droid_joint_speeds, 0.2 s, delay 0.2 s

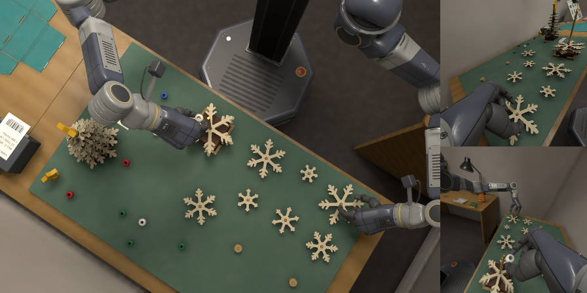R joints 31 94 -70 75 127 -85 -19, 447 -29 254, -40 13 -91, 22 97 4, 8, tips 16 29 124, 15 61 125, 7 44 69, -10 41 61, -21 40 56. L joints 79 71 -72 64 110 -89 -43, 448 426 75, -20 -38 -91, -84 55 -5, 25, tips 15 -19 124, 15 -75 126, 7 -43 74, -10 -40 66, -21 -39 59. Torso joints 513. Base. Camera 582 96 1173, -11 -5 -99, -44 90 0

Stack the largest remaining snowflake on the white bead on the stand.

[0.00, -0.05, -0.02, 0.17, -0.05, 0.11, 0.10, 1.00, 0.000, 0.000, 0.000, 0.000, 0.000, 0.000, 0.000, 0.000, 0.000, 0.000, 0.000, 0.000, 0.000, 0.000, 0.000, -0.06, -0.16, -0.04, -0.10, -0.12, 0.10, -0.13, 0.74, 0.000, 0.000, 0.000, 0.000, 0.000, 0.000, 0.000, 0.000, 0.000, 0.000, 0.000, 0.000, 0.000, 0.000, 0.000, 0.000, 0.000, 0.000, 0.00]
